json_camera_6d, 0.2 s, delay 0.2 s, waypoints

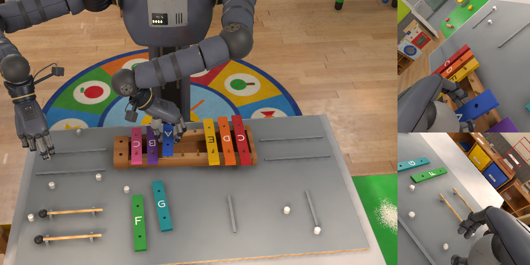R -411 39 1318, -1 71 71, 41 65 -64, 35, tips 15 22 124, 24 72 125, 7 71 125, -10 41 66, -21 39 59. L -87 16 1406, -1 71 71, -100 3 -4, 24, tips 15 -27 124, 24 -66 125, 7 -66 125, -10 -42 56, -22 -42 51. Camera 1104, 1 -71 -71
{"right": {"position": [-0.411, 0.039, 1.318], "rotation": [0.912, -0.283, 0.298, 0.411, 0.647, -0.642], "gripper": 0.035, "thumb": [0.015, 0.022, 0.124], "index": [0.024, 0.072, 0.125], "middle": [0.007, 0.071, 0.125], "ring": [-0.010, 0.041, 0.066], "little": [-0.021, 0.039, 0.059]}, "left": {"position": [-0.087, 0.016, 1.406], "rotation": [0.047, 0.707, -0.705, -0.999, 0.030, -0.037], "gripper": 0.024, "thumb": [0.015, -0.027, 0.124], "index": [0.024, -0.066, 0.125], "middle": [0.007, -0.066, 0.125], "ring": [-0.010, -0.042, 0.056], "little": [-0.022, -0.042, 0.051]}}

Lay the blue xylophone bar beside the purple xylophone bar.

{"right": {"position": [-0.410, 0.039, 1.318], "rotation": [0.911, -0.287, 0.296, 0.412, 0.643, -0.645], "gripper": 0.035, "thumb": [0.015, 0.022, 0.124], "index": [0.024, 0.071, 0.125], "middle": [0.007, 0.071, 0.125], "ring": [-0.010, 0.041, 0.066], "little": [-0.022, 0.040, 0.058]}, "left": {"position": [-0.091, 0.018, 1.408], "rotation": [0.091, 0.705, -0.703, -0.996, 0.057, -0.072], "gripper": 0.011, "thumb": [0.018, -0.049, 0.117], "index": [0.022, -0.054, 0.122], "middle": [0.006, -0.055, 0.121], "ring": [-0.010, -0.043, 0.056], "little": [-0.021, -0.041, 0.052]}}
